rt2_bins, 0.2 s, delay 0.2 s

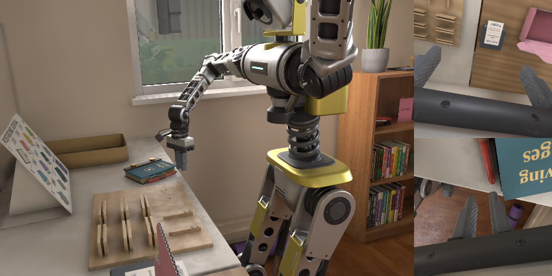R 280 -361 30, 1 0 -100, 49 -87 0, 18. L 391 266 527, 0 0 -100, 0 100 0, 110. Base. Camera 494 909 504, -24 -93 -27, -97 26 -4

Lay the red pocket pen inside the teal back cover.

0 130 129 162 128 128 128 212 128 128 128 128 128 128 0 128 128 128
